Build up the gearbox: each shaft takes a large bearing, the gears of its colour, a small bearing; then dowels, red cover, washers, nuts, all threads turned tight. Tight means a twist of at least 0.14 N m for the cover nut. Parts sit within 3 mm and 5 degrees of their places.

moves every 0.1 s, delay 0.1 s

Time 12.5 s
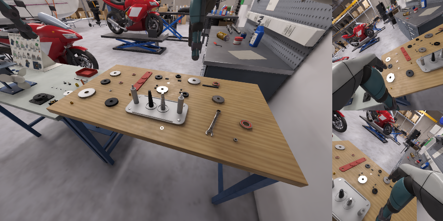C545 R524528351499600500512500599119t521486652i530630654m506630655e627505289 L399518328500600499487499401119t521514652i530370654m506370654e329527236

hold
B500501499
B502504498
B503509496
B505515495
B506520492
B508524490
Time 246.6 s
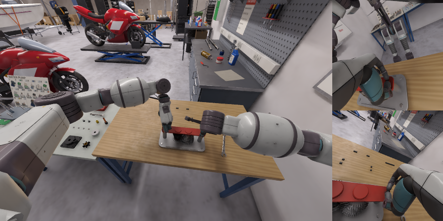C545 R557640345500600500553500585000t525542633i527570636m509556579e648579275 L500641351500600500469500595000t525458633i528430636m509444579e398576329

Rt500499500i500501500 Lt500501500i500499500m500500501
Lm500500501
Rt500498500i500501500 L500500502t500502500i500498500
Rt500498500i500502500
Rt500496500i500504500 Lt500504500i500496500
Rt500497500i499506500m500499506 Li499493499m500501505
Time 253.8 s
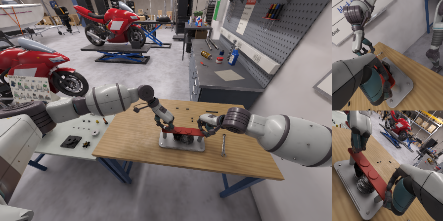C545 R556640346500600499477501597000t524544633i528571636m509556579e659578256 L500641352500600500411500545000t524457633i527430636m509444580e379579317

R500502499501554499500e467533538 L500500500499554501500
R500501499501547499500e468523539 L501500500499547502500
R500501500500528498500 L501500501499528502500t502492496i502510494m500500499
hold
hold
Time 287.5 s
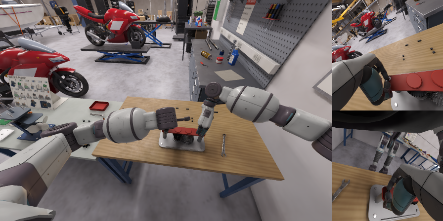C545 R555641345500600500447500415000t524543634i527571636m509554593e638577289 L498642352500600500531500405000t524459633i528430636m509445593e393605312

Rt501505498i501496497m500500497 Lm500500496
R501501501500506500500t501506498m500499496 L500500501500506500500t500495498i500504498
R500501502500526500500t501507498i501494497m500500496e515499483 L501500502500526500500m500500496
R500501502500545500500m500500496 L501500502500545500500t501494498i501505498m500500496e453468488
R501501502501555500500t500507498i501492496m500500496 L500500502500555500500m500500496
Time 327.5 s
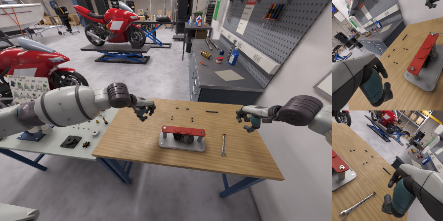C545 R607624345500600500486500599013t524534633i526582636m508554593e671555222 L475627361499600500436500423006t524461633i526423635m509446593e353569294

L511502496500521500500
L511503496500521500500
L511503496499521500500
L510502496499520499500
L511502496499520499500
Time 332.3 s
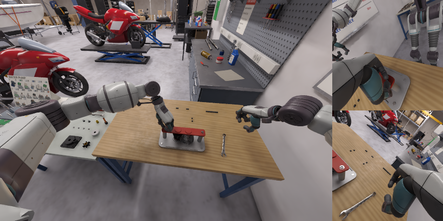C545 R607624346500600500486500599013t524534633i526582636m508554593e671555222 L500642352500600500426500567000t524456634i527429636m509446593e386581321

Lt502486492i503515491m500501496
L500500500500498500500t502484491i503516490m500501496
L500501500500496500500t502483491i503517490m500500496
L499502500500494500500t502483491m500500496e494497498
L499502499500493500500m500500496
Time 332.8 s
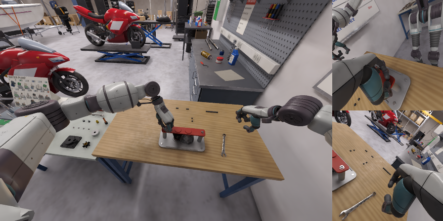C545 R607624346500600500486500599013t524534633i526582636m508554593e671555222 L500642352500600500424500565000t524456633i533430635m509446588e385581320

L499502499500493500500m500500496
L499502499500493500500
L499502500500493500500t504483491m500500496
L500502500500493500500
L500502500500494500500
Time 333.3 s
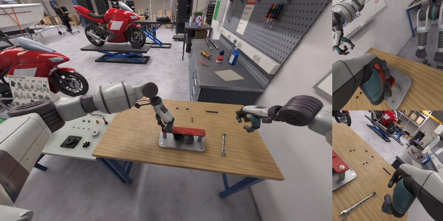C545 R607624345500600500486500599013t524534633i526582636m508554593e671555222 L500642352499600500417500556000t523456633i534431635m509446582e382580319

L500502499500493500500i497516490m500498498
L499502499500493500500
L500502501501493499500
L500502502500493499500t506482491i504516490
L500503502500493500500
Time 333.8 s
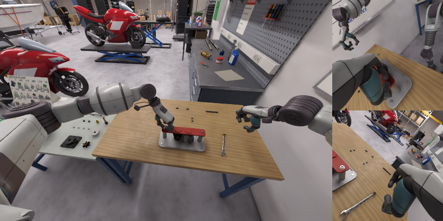C545 R607624345500600500486500599013t524534633i526582636m508554593e672555222 L499642352499600500411500546000t523457633i527429636m509444579e380580317

L500503501500493500500
L500503501500493500500
L500503501500493500500
L500503501500493500500
L500503501500493500500
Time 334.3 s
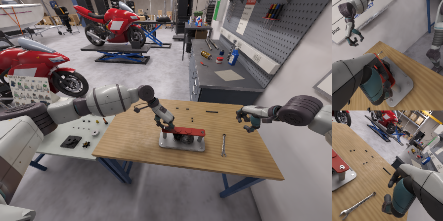C545 R607624345500600500486500599013t524534633i526582636m508554593e672555222 L500642352499600500406500535000t525457633i527429636m509444579e377580315

L500503500500493500500
L500503500500493500500e494497496
L500503500500493499500
L500503500500493499500
L500503500500492500500
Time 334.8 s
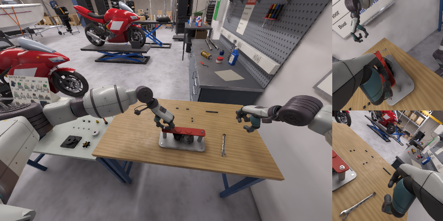C545 R607624346500600500486500599013t524534633i526582636m508554593e672555222 L500642352500600500403500523000t525457633i527429636m509444579e375579314

L500503500500493500500
L500503500500493500500
L500503500500493500500
L500503500500493500500
L500503500500493500500
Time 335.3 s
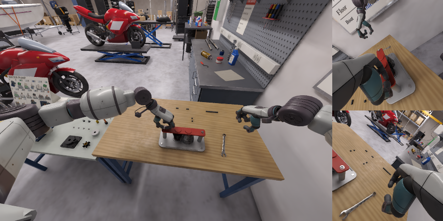C545 R607624346500600500486500599013t524534633i526582636m508554593e672555222 L499642352499600500401499511000t525457633i527429636m509444579e373578312

L500503500500493500500
L500503500500493500500
L500503500500493500500
L500502500500493500500
L500502500500493499500
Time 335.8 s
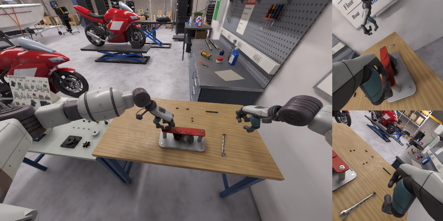C545 R607624346500600500486500599013t524534633i526582636m508554593e672555222 L499642352499600500400499499000t525457633i527429636m509444579e371578310

L500501500500493499500
L500500500500493500500
L500500500500494500500e498497499
hold
hold
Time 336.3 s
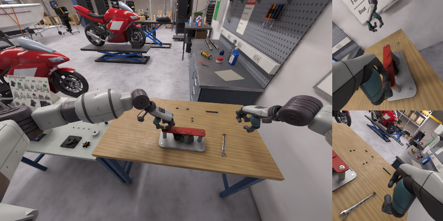C545 R607624345500600500486500599013t524534633i526582636m508554593e672555222 L499642352500600500401500488000t525457633i527429636m509444579e369578309

hold
hold
hold
Lt502482491i503517490
hold
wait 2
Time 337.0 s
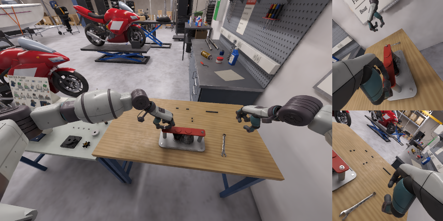C545 R607624345500600500486500599013t524534633i526582636m508554593e672555222 L499642352500600500401500487000t526456634i529430636m509444579e369578309

L500501499500497500500
L500501500500485500500t502485492i500514491e497509493
L500501500500471500500t502487493i500513492
L499502501500463500500t502488494i501511493
L499502501500460500500t502489495i502510494
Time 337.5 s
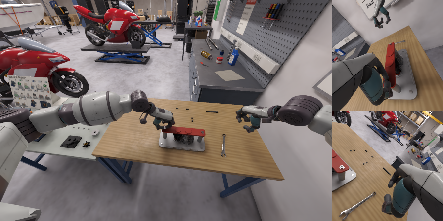C545 R607624346500600500486500599013t524534633i526582636m508554593e671555222 L499642353499600500405499468000t525457634i527430636m509444579e368580307

L499502501500458500500
L500502501500455500500t501490495
L500502500501451500500i502509495
L500502500501448500500e534534511
L500502500501446501500
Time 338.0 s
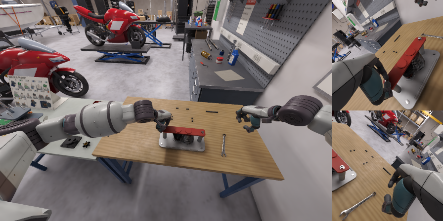C545 R607624346500600500486500599013t524534633i526582636m508554593e672555222 L499642353500600499451499413000t525457634i527430636m509444579e372592305

L501501500501447501500t501490496i501508496
L501501500501450501500e555534516
L501502500500457501500e548518519
L501502501500473502500e532504516
hold
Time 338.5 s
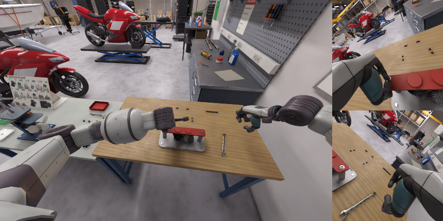C545 R607624345500600500486500599013t524534633i526582636m508554593e671555222 L498641352502600500534499406000t524457634i527430636m509444579e394607312

L501502502500498502500
hold
Lt502491496
Lt501496498i501504498
Lt500501500i500499500
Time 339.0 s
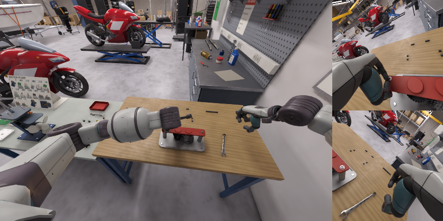C545 R607624346500600500486500599013t524534633i526582636m508554593e672555222 L498641352500600500543500410000t524457634i527430636m509444579e397607314

hold
Lt500501500
Li500498500
Lt501502500i500498500
L500500500t501505500i499495500
Lt500505500
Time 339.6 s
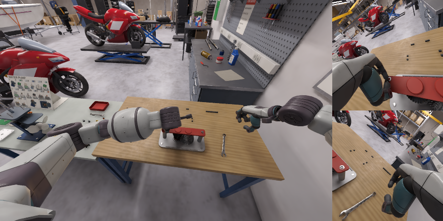C545 R607624345500600500486500599013t524534633i526582636m508554593e671555222 L498642352500600500543500410003t524459634i527428636m509444579e398606314

Lt500503500i499496500m500501503
Lt500499500m500501507
L500500501500513500500t500497500m500500507
L501500501500534500500m500500508e462476493
L499500502500551500500m500500507
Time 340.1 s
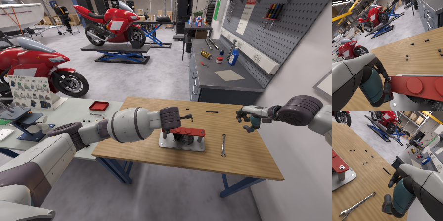C545 R607624345500600500486500599013t524534633i526582636m508554593e671555222 L498642352499600500538500408008t524462634i526423636m509445585e396606314

L499500501500557499500e441460482
L499500501499556499500m500500503
L500499500499554498500i500501499
L501499501499551498500e467467487
L500499501499546498500
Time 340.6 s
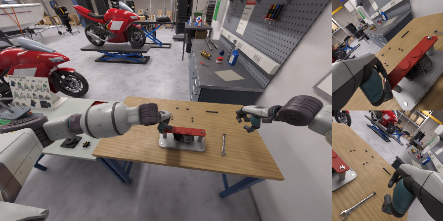C545 R607624345500600500486500599013t524534633i526582636m508554593e672555222 L499642352497600500451499413006t524461634i526423636m509446592e373588308

L500499501499543498500
L500501500499540498500
L501500501499538498500e500477510
L501499501499537498500
L501499501499538499500
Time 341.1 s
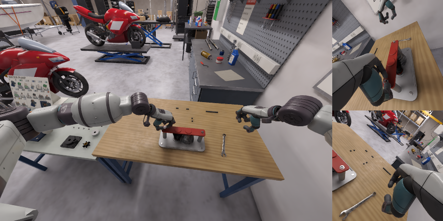C545 R607624346500600500486500599013t524534633i526582636m508554593e672555222 L499642352498600501405499468006t524461634i526423635m509446593e368576308

L501500500498539500500
L502500500499540500500
L502500500499544500500
L501501499499550501500
L501500499499554501500
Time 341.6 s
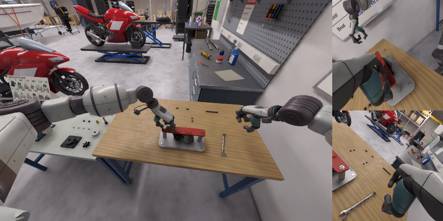C545 R607624345500600500486500599013t524534633i526582636m508554593e672555222 L500642352500600501406500535006t524461634i526423635m509446593e377575316

L501500498499556502500
L501500498499544502500
L501500499499523502500
Le509495506
hold
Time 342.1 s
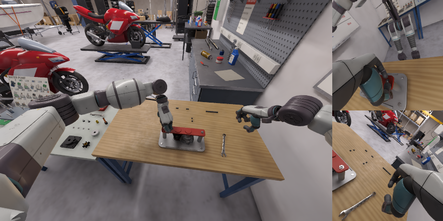C545 R607624345500600500486500599013t524534633i526582636m508554593e671555222 L500642352501600500456500590006t524461634i526423635m509446593e394578327

L499499500
hold
L500500499
hold
L499500499
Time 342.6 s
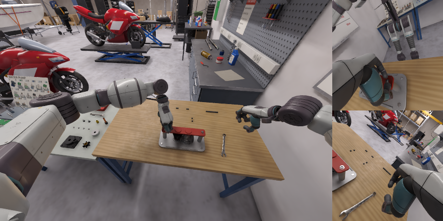C545 R607624346500600500486500599013t524534633i526582636m508554593e671555222 L500642352500600500456500590006t524461634i526423635m509446593e395577327

hold
hold
hold
hold
Lt500496499i500503500
Lt500495500i500505501
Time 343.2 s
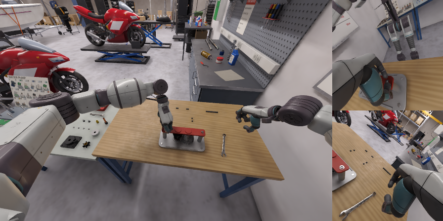C545 R607624346500600500486500599013t524534633i526582636m508554593e671555222 L500642352500600500456500590006t524461634i526423635m509446593e395577327

hold
Lt500497500i501505500
Lt500502500i501506500
Lt500501499i500501499
Lt501497498i501504497m500500499
Lt501493497i501506495m500501496
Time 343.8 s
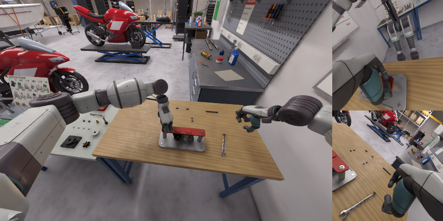C545 R607624346500600500486500599013t524534633i526582636m508554593e671555222 L500642351500600500456500590000t524457633i527430637m509446593e395577327

Li501507496
Lt501493497m500500496
L500500500500487500500i502508496m500500496
L500501501500466500500m500500496
L499501502500450500500t500492497i501509496m500500496e456501474
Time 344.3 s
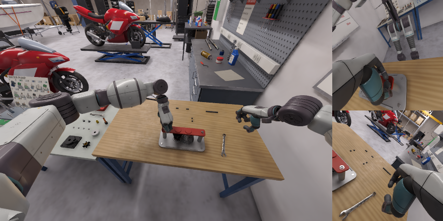C545 R607624346500600500486500599013t524534633i526582636m508554593e671555222 L500642351499600500452500588000t525457633i527429636m509446587e393577327

L498500502500445499500m500500496
L498500502500448498500m500500496
L498501502501453498500t501492496i502509495m500500497e464493474
L498501501501457498500m500499497
L498501501501460499500e477500480
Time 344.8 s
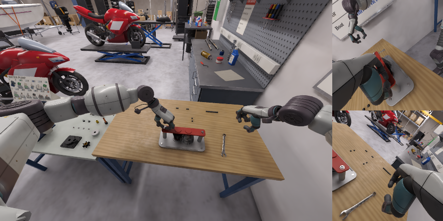C545 R607624345500600500486500599013t524534633i526582636m508554593e672555222 L500642352498600500402498521000t524457633i527429636m509446581e375576315

L498501501500461498500
L499501500500462499500
L499501500501461499500
L499501500501460500500
L499501500501459499500
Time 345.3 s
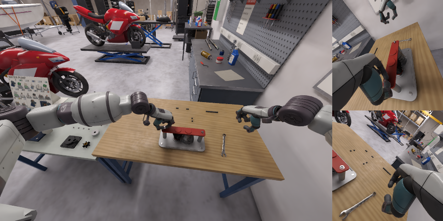C545 R607624345500600500486500599013t524534633i526582636m508554593e672555222 L499642352499600499410499455000t525457633i527429636m509445579e367578307

L499501500501456500500
L499501500501451500500
L499501500500447500500e535533513
L499501499501444500500
L500501499501443501500e555536520
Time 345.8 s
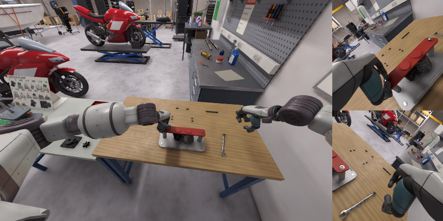C545 R607624345500600500486500599013t524534633i526582636m508554593e672555222 L498642352501600499469499405000t525457633i527430636m509445579e375591308

L500501499500443502500
L500501499500458502500
L501501500500479502500
hold
hold
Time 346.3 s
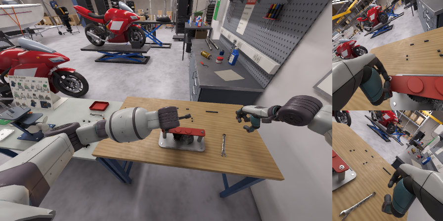C545 R607624346500600500486500599013t524534633i526582636m508554593e671555222 L498641352501600500543499410000t524457633i527430636m509445579e396606313

hold
Lt501494497i501505497m500499500
Lt500499499i500501499m500499500
Lt500501500i500499500m500501500
Lm500501500
L500500500t500501500i500498500
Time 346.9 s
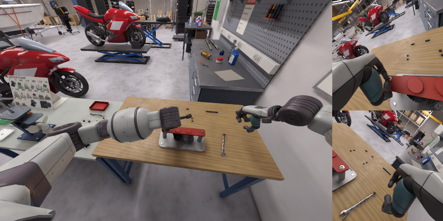C545 R607624346500600500486500599013t524534633i526582636m508554593e672555222 L498642352500600500543500410000t524458633i527430635m509445579e397606314

Lt500502500
Lt500505500i499496500
Lt500503500i499495500m500501505
Lt500501500m500501508
Lt500498500m500500510
L500500500500506500500m500499508
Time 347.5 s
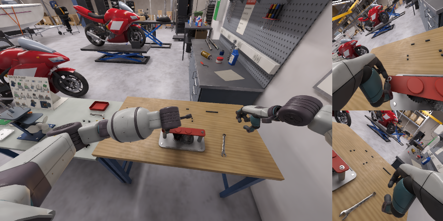C545 R607624346500600500486500599013t524534633i526582636m508554593e671555222 L498642352500600500543500410006t524462633i527424635m509446584e397606314

L501500501500526500500e471480496
L500500502500545500500m500500503
L499500502500555500500e441460484
L499500501500557499500
L500499501500556498500
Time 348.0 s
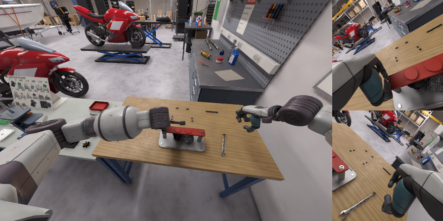C545 R607624346500600500486500599013t524534633i526582636m508554593e671555222 L498642352498600499494499400005t524460633i526423635m509446592e383596311

L501499500499553498500e462466485
L501499501499547498500
L500499501499542498500
L500500501499540498500
L501499501499539498500e498477508
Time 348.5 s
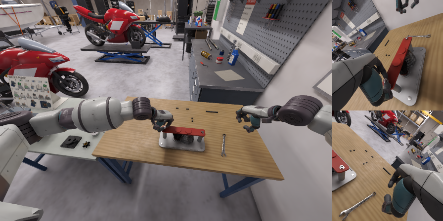C545 R607624346500600500486500599013t524534633i526582636m508554593e671555222 L499642352497600501420498439005t524460633i526423635m509446592e368581307

L501499501499537498500e504477513
L501499501499537499500
L501500500498538500500
L502500499498540500500
L501500499499542500500
